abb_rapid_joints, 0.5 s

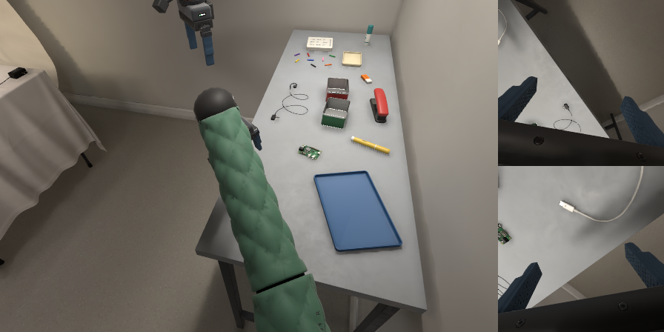R joints 40 -12 -71 87 22 -96 -21, 580 412 910, 27 15 -95, -95 -13 -29, 110. L joints 9 87 -12 110 86 -88 20, 600 653 1107, 0 0 -100, 0 100 0, 110. Torso joints 829. Camera 370 -61 1427, 30 62 -72, 87 -48 -5
T_ROB_R: MoveAbsJ [40.2,-11.6,-71.4,87.1,21.8,-96.3,-21.2], vmax, fine, tool0;
T_ROB_R: g_MoveTo 110.0;
T_ROB_L: MoveAbsJ [8.6,86.8,-12.2,109.5,85.6,-87.6,20.1], vmax, fine, tool0;
T_ROB_L: g_MoveTo 110.0;
Set_torso [828.8];

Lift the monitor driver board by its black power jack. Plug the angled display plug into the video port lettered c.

T_ROB_R: MoveAbsJ [36.6,-11.6,-68.6,86.3,17.8,-97.4,-25.0], vmax, fine, tool0;
T_ROB_L: MoveAbsJ [8.7,86.7,-12.2,109.5,85.6,-87.7,20.1], vmax, fine, tool0;
